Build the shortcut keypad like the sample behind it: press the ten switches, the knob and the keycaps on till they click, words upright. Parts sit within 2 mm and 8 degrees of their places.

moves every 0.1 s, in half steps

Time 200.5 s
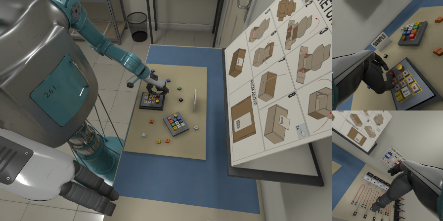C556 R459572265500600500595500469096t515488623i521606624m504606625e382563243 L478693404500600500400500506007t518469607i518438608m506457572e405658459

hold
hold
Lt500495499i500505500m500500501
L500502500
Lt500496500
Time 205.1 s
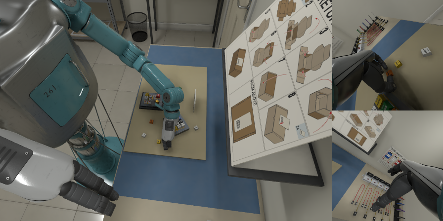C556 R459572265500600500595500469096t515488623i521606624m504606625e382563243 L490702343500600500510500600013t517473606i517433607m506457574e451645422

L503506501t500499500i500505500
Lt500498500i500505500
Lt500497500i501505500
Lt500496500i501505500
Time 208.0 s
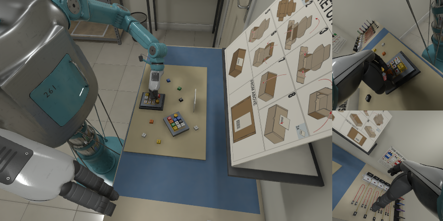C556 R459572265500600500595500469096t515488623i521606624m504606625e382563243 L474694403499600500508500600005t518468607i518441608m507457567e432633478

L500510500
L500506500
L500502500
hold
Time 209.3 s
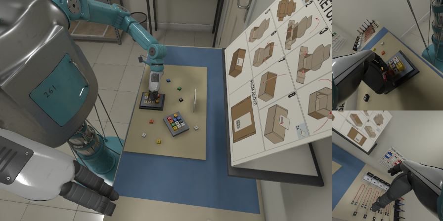C556 R459572265500600500595500469096t515488623i521606624m504606625e382563243 L474695403499600500507500600007t518470607i518438609m507457568e432633478

L500484500i500499499m500500505
Li500500499m500500504
hold
hold
L500502500t500495499i500505500
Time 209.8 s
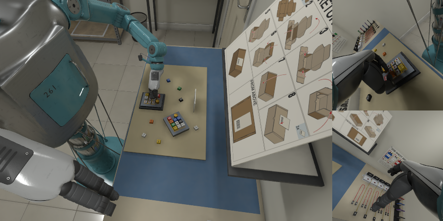C556 R459572265500600500595500469096t515488623i521606624m504606625e382563243 L474693403500600500507500600006t518468607i518438608m507457574e432632479

hold
L500504500
L500504500t500498500
L500504500t500501500
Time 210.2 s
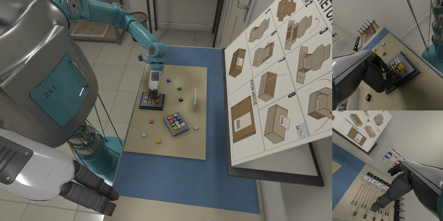C556 R459572265500600500595500469096t515488623i521606624m504606625e382563243 L474694403499600500507500600000t518463606i518442608m507457574e432632478

L500504500t500500498i501504498
Lt500501500i500501500
L500502500t500498499i500503499
L500504500t501493497i501506497m500500497
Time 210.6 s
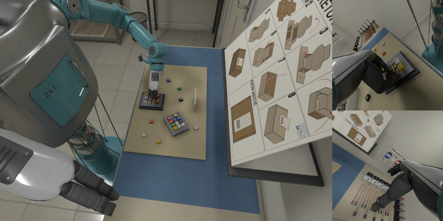C556 R459572265500600500595500469096t515488623i521606624m504606625e382563243 L474694403499600500507500600000t518464605i519444607m507457574e432632478

L500504500t500499501i500499501m500500501
L500508500
L500514500
L500518500i499497501
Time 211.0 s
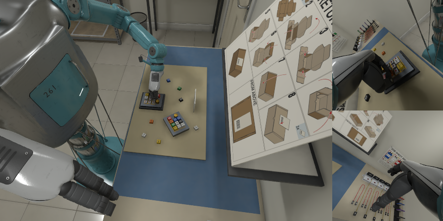C556 R459572265500600500595500469096t515488623i521606624m504606625e382563243 L474695403500600500507500600000t518461605i519446606m507457574e432633478

L498522501t500502502
L498522501i499496502
Li499495504
Lt500501502i500498503m500500499
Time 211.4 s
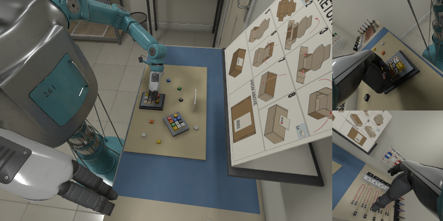C556 R459572265500600500595500469096t515488623i521606624m504606625e382563243 L474696403500600500507500600000t518462604i519446605m507457575e432633478

Lt500498500i500501501m500500497
L498518501t500497500i500502500m500500498
L498506501t500500501i499499501
L497490499502498499500t500506503i499493503m500500501
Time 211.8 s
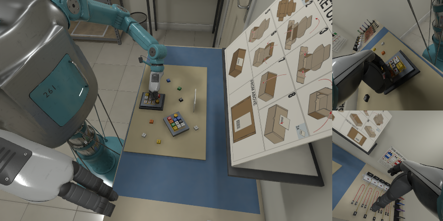C556 R459572265500600500595500469096t515488623i521606624m504606625e382563243 L474696403500600500507500600000t518460603i519447604m507457572e432633478

L497478479500486500500t500509502i498489503m499500502
L492470453500470500500t500509502e494516492
L482478415502448499500i499495501e483552466
L476488385502430499500e473584433
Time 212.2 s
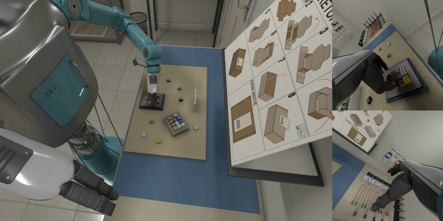C556 R459572265500600500595500469096t515488623i521606624m504606625e382563243 L472691393500600501486499599008t518470606i518436608m506457574e430638475

L475494368499418498500e462608392
L476498362499412498500
L476504367499414498500
L477506377499422498500
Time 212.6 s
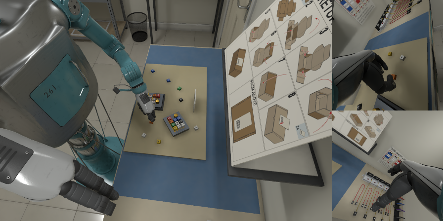C556 R459572265500600500595500469096t515488623i521606624m504606625e382563243 L467691366499600500432499574009t518471606i518436608m506457574e421659448

L480508405499440498500e462538374
L484510436500458500500e488514421
L493508468502478499500e501502462
L498504487e502500486
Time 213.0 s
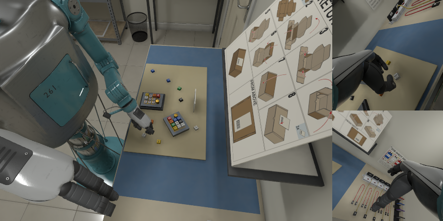C556 R459572265500600500595500469096t515488623i521606624m504606625e382563243 L464693351499600500412499548009t518471606i518436608m506457574e416664428

hold
hold
L496516500500502500500e507498514
L494532501498504501500e505498520
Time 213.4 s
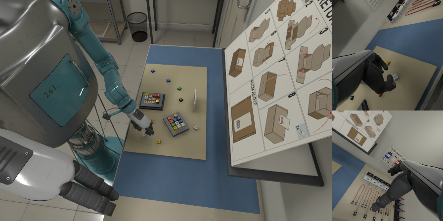C556 R459572265500600500595500469096t515488623i521606624m504606625e382563243 L463694351500600500412500548009t518471606i518436608m506457574e417664429

L498540501
L500538500
L500530500
L498520501
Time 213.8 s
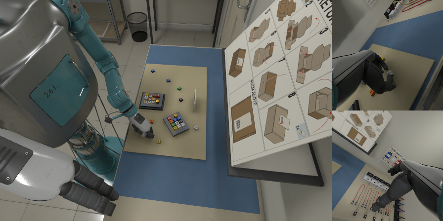C556 R459572265500600500595500469096t515488623i521606624m504606625e382563243 L463701351499600500413500549009t518471606i518436608m506457574e416664431

L498510501
L500504500
hold
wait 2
Lt500495500i501505500
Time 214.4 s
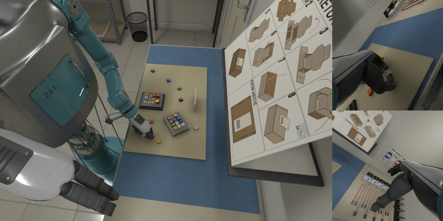C556 R459572265500600500595500469096t515488623i521606624m504606625e382563243 L463703351499600500413500549009t518471606i518436608m506457574e416664431

hold
Li501505500
Lt499500500i500501500
L500502500t500500498i500502498m500500499
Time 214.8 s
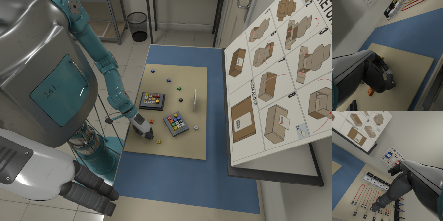C556 R459572265500600500595500469096t515488623i521606624m504606625e382563243 L463703351500600500413500549004t518467607i518439609m506457574e416664431

Li500503498m501500497
Lt500498499i500504499
Lm500500497
Lm500500497
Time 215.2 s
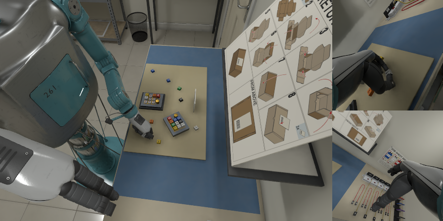C556 R459572265500600500595500469096t515488623i521606624m504606625e382563243 L463703351500600500413500549005t518468606i518440608m507457571e416664431

Lm500500497
Lm500500497
L500500500
L500496500
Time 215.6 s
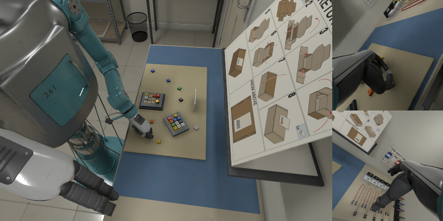C556 R459572265500600500595500469096t515488623i521606624m504606625e382563243 L463703351499600500413500549004t518468607i518440608m506457567e416664431

L501488511500498500500
L501480529499492498500
L500476558500484500500
L499474592500476500500
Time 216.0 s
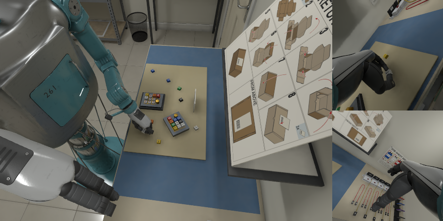C556 R459572265500600500595500469096t515488623i521606624m504606625e382563243 L463699357500600499410500544004t518468607i518440609m506457567e414664435

L499476614502472499500e470488579
L499478623502468499500e468482585
L499482619500468500500e466476579
L498486608501470502500
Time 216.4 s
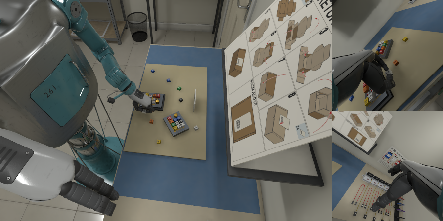C556 R459572265500600500595500469096t515488623i521606624m504606625e382563243 L463694382500600499403500523004t518468607i518440609m506457567e407661453

L499492588503476501500
L500498563502484499500
L501502538502490499500
hold
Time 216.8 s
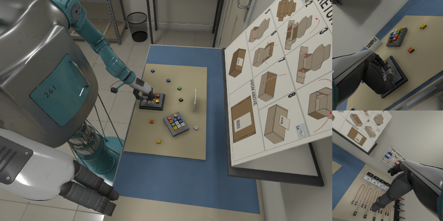C556 R459572265500600500595500469096t515488623i521606624m504606625e382563243 L463693396500600500401500511004t518468607i518440609m506457567e402657462

L502500504
hold
L500500500
L499502498500498500500
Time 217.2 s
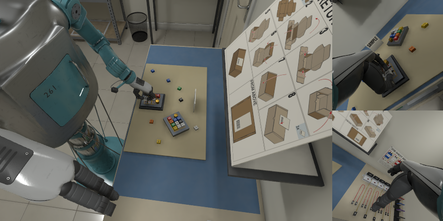C556 R459572265500600500595500469096t515488623i521606624m504606625e382563243 L463693396500600500401500510004t518468607i518440609m506457567e402656462

L500506496
L500510496500498500500
L501512497
L500510500
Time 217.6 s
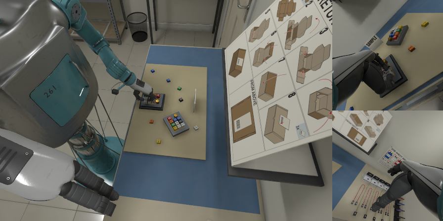C556 R459572265500600500595500469096t515488623i521606624m504606625e382563243 L463695396500600500400500509004t518468607i518440609m506457567e401657461

hold
hold
hold
L500502500t500499500i500502499
Lt499500500i500501500
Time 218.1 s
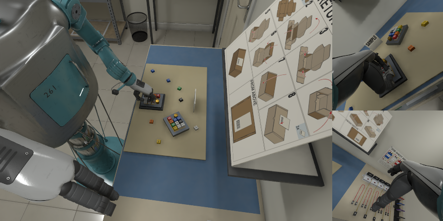C556 R459572265500600500595500469096t515488623i521606624m504606625e382563243 L463696396500600500400500509004t518468607i518440609m506457567e401657461

L500502500t500501500i500499500
Lt500502500i500498500
hold
L500496500
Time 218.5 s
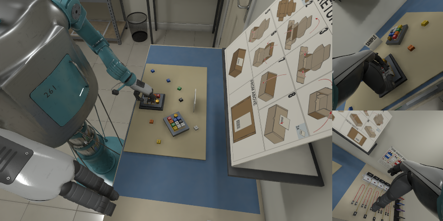C556 R459572265500600500595500469096t515488623i521606624m504606625e382563243 L463696396500600500400500509007t517470607i518438609m506457567e401657461

L500488500t500499500i500499500m500500503
L500480500i500499499m500500505
L500484500m500500505
Lm500500504
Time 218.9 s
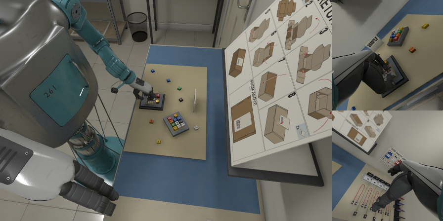C556 R459572265500600500595500469096t515488623i521606624m504606625e382563243 L463693396500600500400500509007t517469607i518437608m506457572e402657461

hold
Li500501500
Lt500497500i500503500m500499501
Lt500495499i500505500
L501502502i500505500
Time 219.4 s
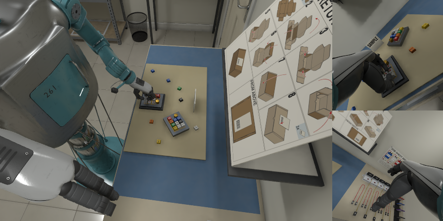C556 R459572265500600500595500469096t515488623i521606624m504606625e382563243 L463693396500600500400500509002t517466606i518441608m506456574e402657461

L501504502t500497500
hold
L500502500t500502500
L500504500t501499498i501504498m500500499
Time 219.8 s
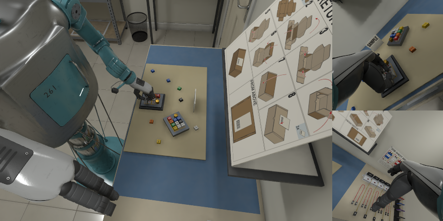C556 R459572265500600500595500469096t515488623i521606624m504606625e382563243 L463694396500600500400500509000t518465606i518443608m506456574e402657461

Lt500501500i500501500m499500500
L500504500t500499499i500502499
Lt500499501i500498501m500500501
L499504498
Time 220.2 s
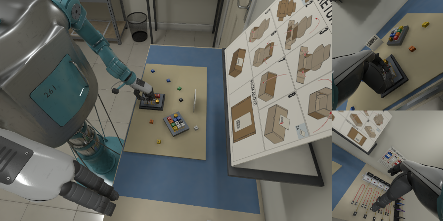C556 R459572265500600500595500469096t515488623i521606624m504606625e382563243 L463695396500600500400500509000t518464606i519444608m506456574e402657461

L499508498
L500514500
L498520501
L498524501t500500501i499499501
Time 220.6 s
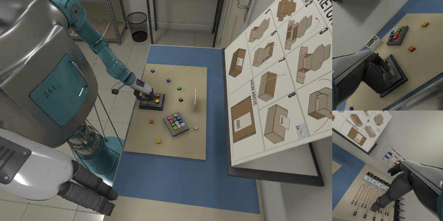C556 R459572265500600500595500469096t515488623i521606624m504606625e382563243 L463695396501600499400501509000t518463605i519444607m506456575e401657461

Lt500500501i499501500m500500499
L499522503t500497499i500503499m500500497
Lt501493498i501506498
L499520503t501491497i501508497m500500497
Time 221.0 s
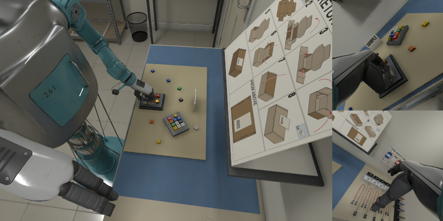C556 R459572265500600500595500469096t515488623i521606624m504606625e382563243 L464696396501600499400501509000t517459602i519447604m506456572e401657461

Li501506499m500500497
Lt501496500m500500497
Li500503500m500500497
Lt501497500m500500497
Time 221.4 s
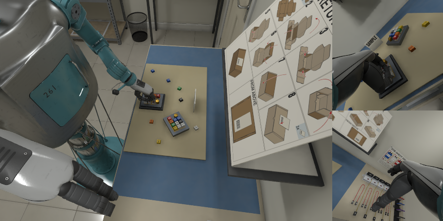C556 R459572265500600500595500469096t515488623i521606624m504606625e382563243 L464696396501600499400501509000t517459603i520448604m506456568e401657461

L496510502t501498501i500501501
L496496502t501503502i499496502m500500502e506498504
L503484510501498502500t500509503i498491503m500499504
L514472524500492500500t500511504i498489503m500500504
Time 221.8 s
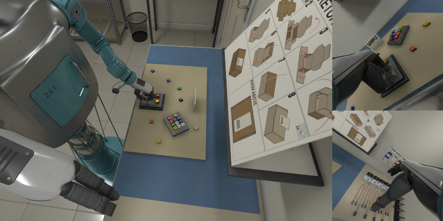C556 R459572265500600500595500469096t515488623i521606624m504606625e382563243 L464694397500600500400500507001t518464605i518441607m507456570e402657462

L534472550500482500500m500499503
L555480580500472500500t500504501
L569490600500464500500i500499500m500500502
L576498608500462500500e519478529
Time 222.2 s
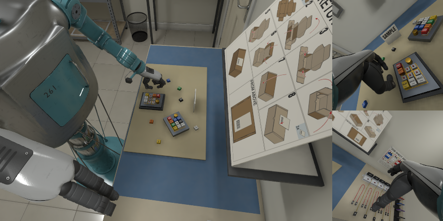C556 R459572265500600500595500469096t515488623i521606624m504606625e382563243 L476690414500600499401500486009t518470607i518436608m507456573e404654466

L572502605502464499500
L568506596502466499500m500501501
L554510578500472500500
L539510556502480499500
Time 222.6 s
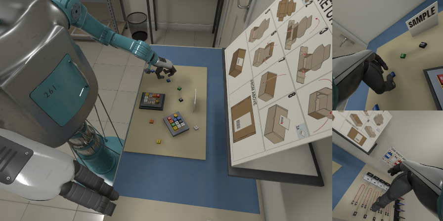C556 R459572265500600500595500469096t515488623i521606624m504606625e382563243 L489692432499600499407499464009t517470607i518436608m507457574e408651469

L521508534502488499500
L509504513
hold
hold
hold
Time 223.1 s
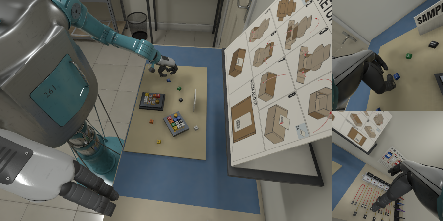C556 R459572265500600500595500469096t515488623i521606624m504606625e382563243 L491692435500600500408500461009t518470607i518436608m507457574e409651469

L501516497500498500500
L501532497
L501540497
L500536500
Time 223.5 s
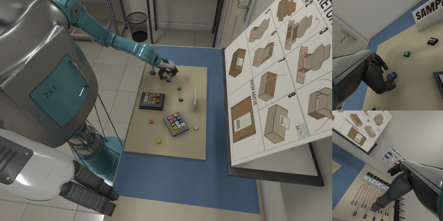C556 R459572265500600500595500469096t515488623i521606624m504606625e382563243 L491698435500600500408500460009t518470607i518436608m507457574e408652468

L500528500
L500520500
L500512500
L499506498
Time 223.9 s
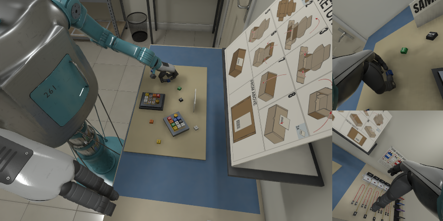C556 R459572265500600500595500469096t515488623i521606624m504606625e382563243 L491702435500600500408500460009t518470607i518436608m507457574e407653466

hold
L500500500
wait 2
Lt500495499i500505500
hold
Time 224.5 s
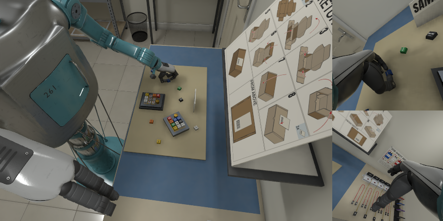C556 R459572265500600500595500469096t515488623i521606624m504606625e382563243 L491703435500600500408500460007t518469607i518437608m507457574e407653466

Lt500496500i501505500
Lt501500500i500501500
Lt500500499i500502499m500500499
Lm500500497
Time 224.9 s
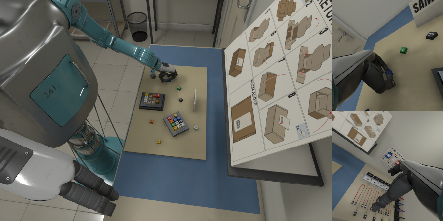C556 R459572265500600500595500469096t515488623i521606624m504606625e382563243 L491702435500600500408500460004t518467607i518439608m507457574e407653466

Lt500498499i501504499
Lm500500497
Lm500500497
hold
